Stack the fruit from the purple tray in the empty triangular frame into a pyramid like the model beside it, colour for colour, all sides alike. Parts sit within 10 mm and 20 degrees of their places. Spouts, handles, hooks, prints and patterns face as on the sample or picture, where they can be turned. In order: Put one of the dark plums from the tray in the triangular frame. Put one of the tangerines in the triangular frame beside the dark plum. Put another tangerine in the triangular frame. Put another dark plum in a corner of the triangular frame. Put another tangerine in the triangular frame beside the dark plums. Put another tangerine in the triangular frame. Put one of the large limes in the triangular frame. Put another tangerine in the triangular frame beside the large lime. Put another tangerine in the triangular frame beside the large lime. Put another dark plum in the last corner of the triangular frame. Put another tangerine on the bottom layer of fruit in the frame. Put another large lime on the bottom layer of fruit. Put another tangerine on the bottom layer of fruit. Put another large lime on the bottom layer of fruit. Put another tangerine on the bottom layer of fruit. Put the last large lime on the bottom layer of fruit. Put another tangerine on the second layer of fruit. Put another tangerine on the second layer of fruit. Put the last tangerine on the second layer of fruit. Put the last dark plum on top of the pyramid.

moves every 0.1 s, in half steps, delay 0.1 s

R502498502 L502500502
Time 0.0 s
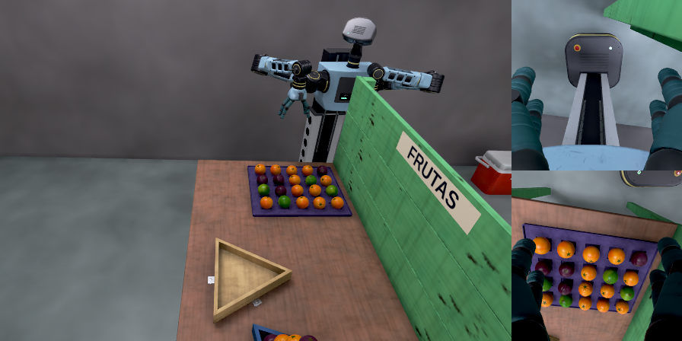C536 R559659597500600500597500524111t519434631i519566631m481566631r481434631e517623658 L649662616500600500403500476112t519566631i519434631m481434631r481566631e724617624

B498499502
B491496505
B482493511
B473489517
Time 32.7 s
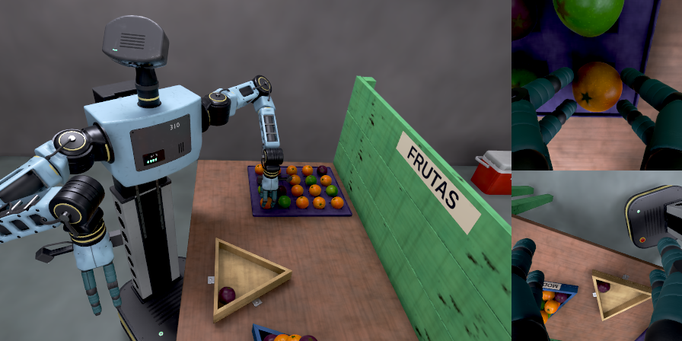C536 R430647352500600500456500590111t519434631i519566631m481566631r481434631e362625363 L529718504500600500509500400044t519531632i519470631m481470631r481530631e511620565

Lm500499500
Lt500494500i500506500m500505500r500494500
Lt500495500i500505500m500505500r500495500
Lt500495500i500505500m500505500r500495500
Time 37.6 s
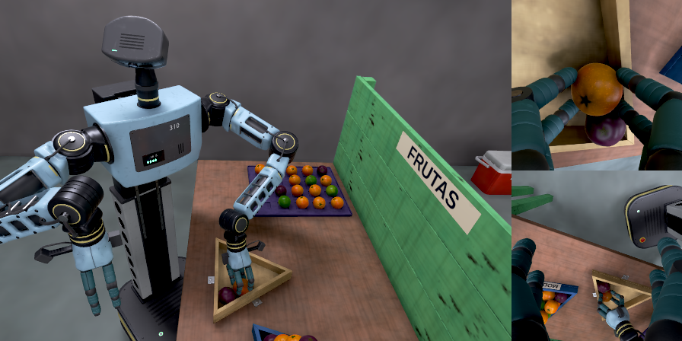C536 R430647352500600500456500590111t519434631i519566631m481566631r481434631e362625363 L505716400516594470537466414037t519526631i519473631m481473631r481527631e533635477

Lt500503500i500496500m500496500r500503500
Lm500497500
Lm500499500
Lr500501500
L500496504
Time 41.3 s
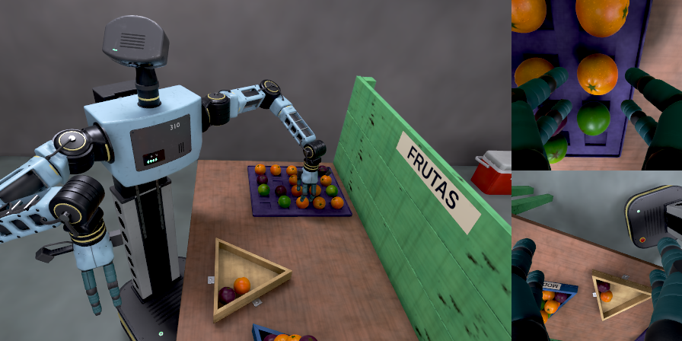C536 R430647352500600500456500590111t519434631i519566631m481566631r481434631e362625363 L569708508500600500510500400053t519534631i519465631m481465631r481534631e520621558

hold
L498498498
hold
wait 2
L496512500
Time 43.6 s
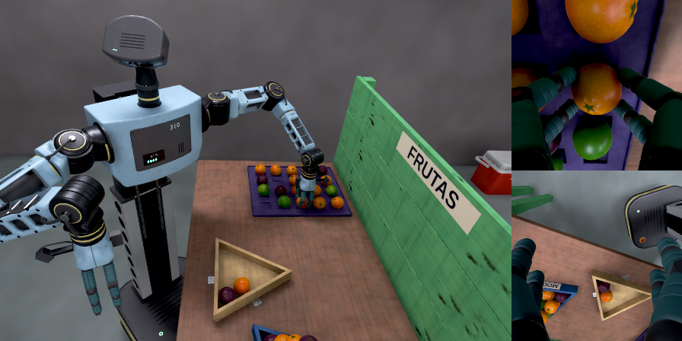C536 R430647352500600500456500590111t519434631i519566631m481566631r481434631e362625363 L568717508500600500509500400035t519526631i519474631m481474631r481525631e523621555

L485424485498500498500
L471410465496500498500
L453416441494502499500
L439432420490504499500e491504505
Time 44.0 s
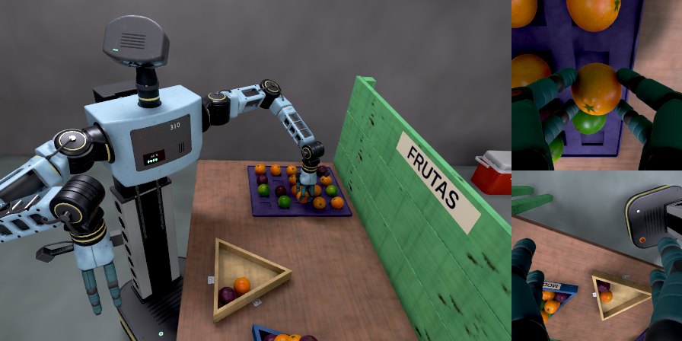C536 R430647352500600500456500590111t519434631i519566631m481566631r481434631e362625363 L565704504501600499509499400035t519526631i519474631m481474631r481525631e519620559

L428454407488504499500
L423470400486504497500
R498500502 L419484398486504497500
L419492396486504499500
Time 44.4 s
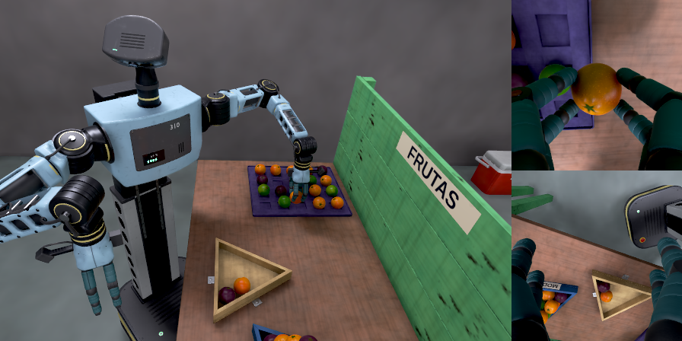C536 R430647352500600500456500590111t519434631i519566631m481566631r481434631e362625363 L552696485503600491506491401035t519526631i519474631m481474631r481525631e520621557

L417496396486504499500
L419496396484504499500
L417498396484504497500
L419498396484504497500
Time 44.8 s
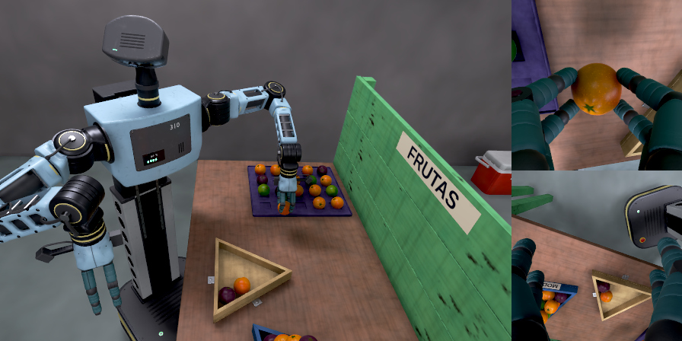C536 R430647352500600500456500590111t519434631i519566631m481566631r481434631e362625363 L538696466505598483503483402035t519526631i519474631m481474631r481525631e528620549

L417498396484504497500
L419496398484504499500e551496404
L417496396484504499500e548492392
L419496398486504497500e541498381
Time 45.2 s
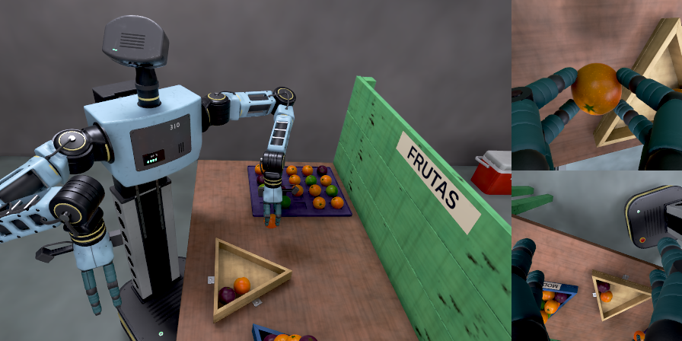C536 R430647352500600500456500590111t519434631i519566631m481566631r481434631e362625363 L526695450506597475501475403035t519525630i519474631m481474631r481525631e537620533

L419498396486504497500e534502375
L419500398486504497500
L419502396484504497500
L419506398484504497500
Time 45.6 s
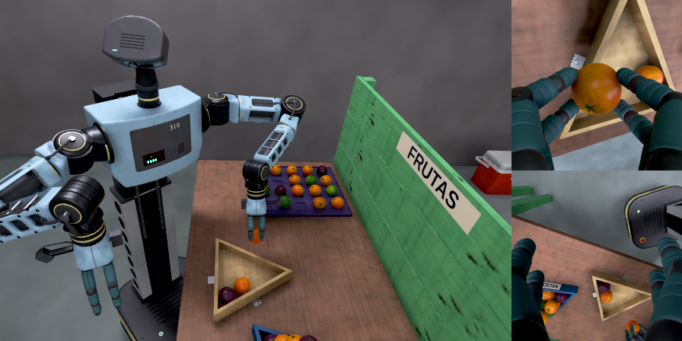C536 R430647352500600500456500590111t519434631i519566631m481566631r481434631e362625363 L512695431508594468498468405035t519525630i519474631m481474631r481525631e542621510

L419514398486504497500
L423526402488504497500e478532375
L432550415490502497500e470540391
L446572435e466548412
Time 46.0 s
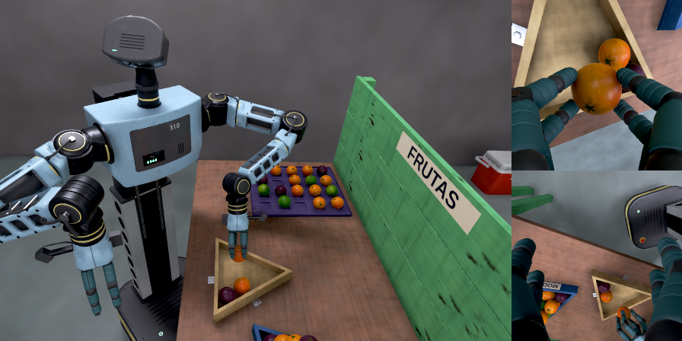C536 R430647352500600500456500590111t519434631i519566631m481566631r481434631e362625363 L499698413510592461495461408035t519525630i519474631m481474631r481525631e539626488

L468580461
L485576485
L496560500
L500542504
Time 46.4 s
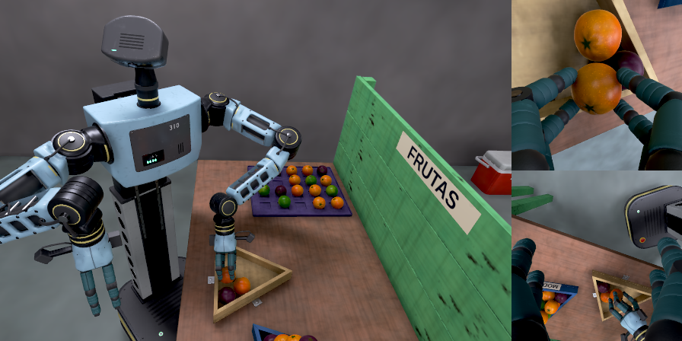C536 R430648352500600500456500590111t519434631i519566631m481566631r481434631e361625363 L493712405510591460495460409035t519525630i519474631m481474631r481525631e535635481

L500524504
hold
hold
hold
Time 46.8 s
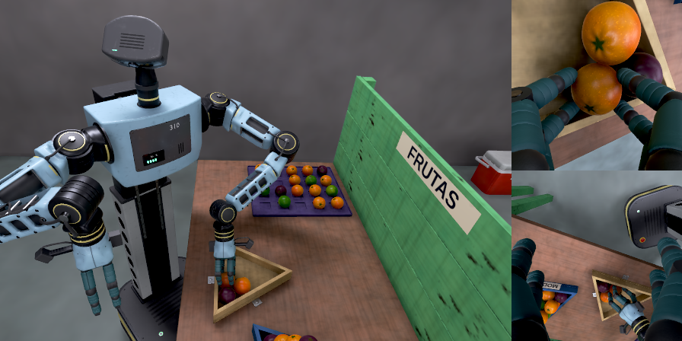C536 R430647352500600500456500590111t519434631i519566631m481566631r481434631e361625363 L493716405510591459495460409035t519526630i519475631m481474631r481525631e534636481

hold
Lt500497499i500504499m500504499r500495499
Lt500499500i500499500m500499500r500499500
Lt500502500i500498500m500498500r500502500
Lt500503500i500497500m500497500r500503500
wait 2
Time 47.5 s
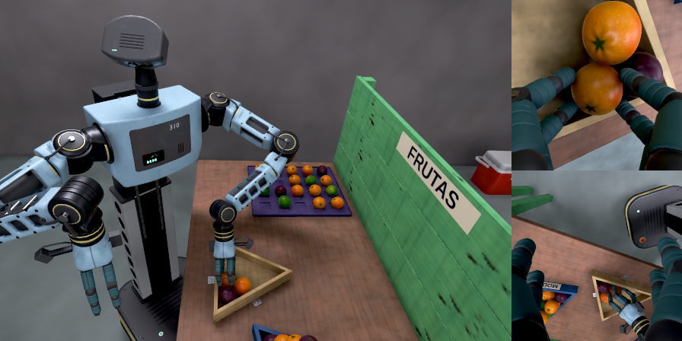C536 R430648352500600500456500590111t519434631i519566631m481566631r481434631e361625363 L493716406510591459495460409041t519529630i519471631m481471631r481529631e534636481

L499490506t500501500r500501500
L497470514
L499448530r500501500
L505430551e526458543
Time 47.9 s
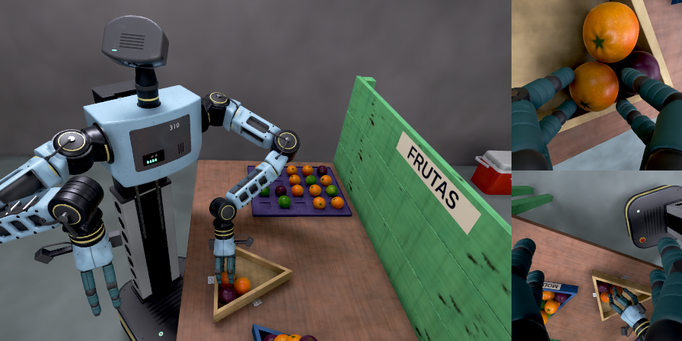C536 R430648352500600500456500590111t519434631i519566631m481566631r481434631e361625363 L493712408510591459495459409042t519530630i519471631m481471631r481529631e536634483

L525428571502500502500t500505500i500495500m500495500r500505500e533450571
L550438587i500494500r500505500e533448600
L569454595504498502500m500495500
L581468598506496503500
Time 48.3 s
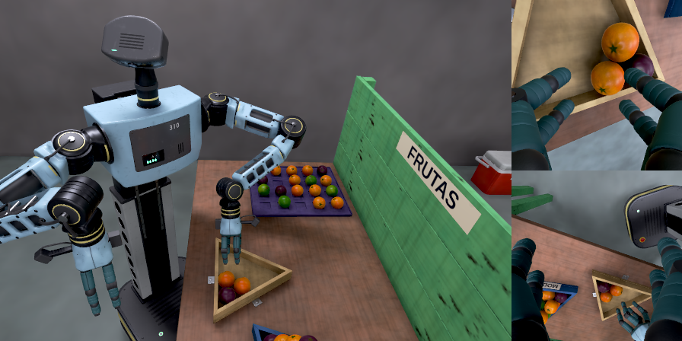C536 R430647352500600500456500590111t519434631i519566631m481566631r481434631e361625363 L500701421509591460495460408051t519534630i519466631m481467631r481533631e541626499

L585478600508496503500
L585486600508496503500r500501500
L583490602506496503500
L580494606506496503500
